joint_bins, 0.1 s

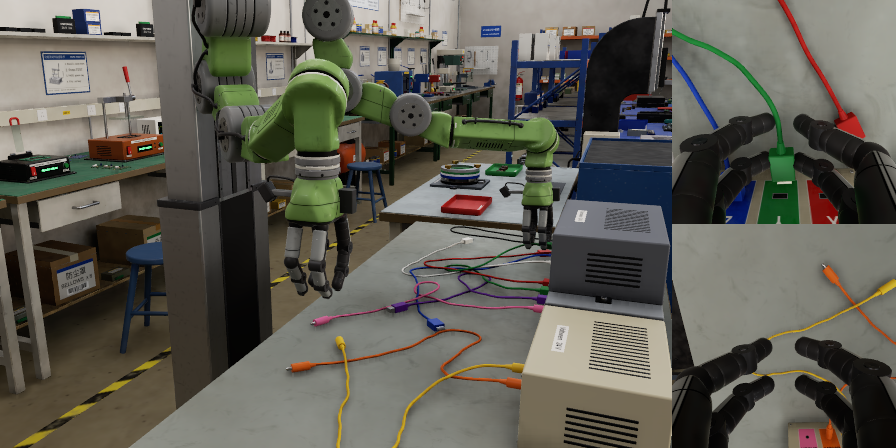R joints 41 -31 83 59 56 -144 -74, 360 -437 191, 0 -1 -100, 0 100 -1, 18, tips 18 -17 147, 18 17 147, -18 17 147, -18 -17 147. L joints 20 9 49 28 34 -101 -83, 556 358 54, 5 -4 -100, 7 100 -3, 14, tips 18 15 147, 18 -15 147, -18 -17 146, -18 14 145. Torso joints 800. Base. Camera 723 -1170 487, -40 88 -25, 91 41 -2

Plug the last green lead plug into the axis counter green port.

128 128 128 128 128 128 128 36 128 128 128 128 128 128 128 128 128 128 128 128 128 129 126 127 127 129 127 29 128 128 128 128 128 128 128 128 128 128 128 128 128 128 128 128
